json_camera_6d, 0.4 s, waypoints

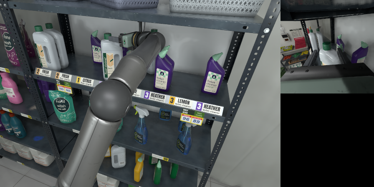R -110 -263 807, -76 -28 58, 65 -40 65, 62. Base. Camera 1240, 3 -84 -54
{"arm": {"position": [-0.110, -0.263, 0.807], "rotation": [-0.048, -0.874, -0.483, 0.646, -0.396, 0.653], "gripper": 0.062}, "base": [0.000, 0.000, 0.000]}

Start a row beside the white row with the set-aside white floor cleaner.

{"arm": {"position": [-0.159, -0.285, 0.844], "rotation": [-0.047, -0.875, -0.482, 0.646, -0.395, 0.653], "gripper": 0.062}, "base": [0.000, 0.000, 0.000]}
